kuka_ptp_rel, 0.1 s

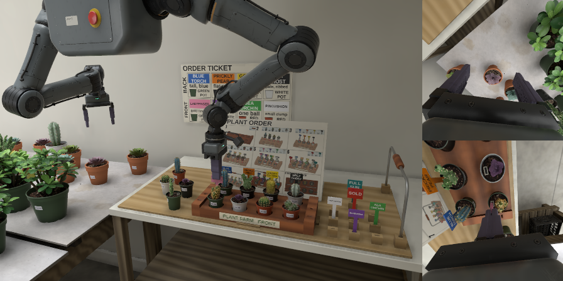R joints 41 58 -102 121 -49 -47 38, 188 -246 145, 0 0 -100, -99 -17 0, 1. L joints -35 6 9 138 36 -107 16, 213 346 272, 0 0 -100, -82 58 0, 94. Torso joints 710. Base. Camera -712 -786 567, 82 51 -27, 52 -85 -3

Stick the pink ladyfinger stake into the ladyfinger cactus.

R: GRIP(16.1)
